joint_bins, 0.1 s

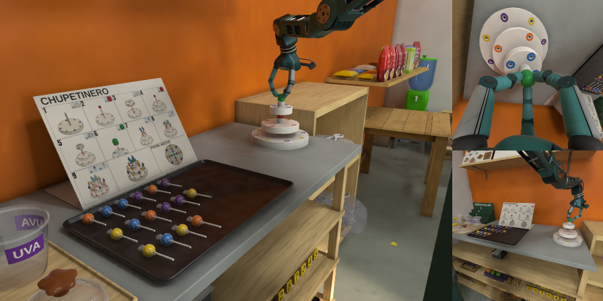R joints 8 56 35 -22 -81 -115, 643 -80 1005, -9 26 -96, -31 91 27, 22, tips 0 -19 152, 17 10 152, -16 9 152. Torso joints 802. Base. Camera -361 792 1237, 80 -50 -33, -53 -85 -1

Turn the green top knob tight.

128 128 128 126 111 168 12 128 130 127 126 127 126 130 127 126 128 128 128 128
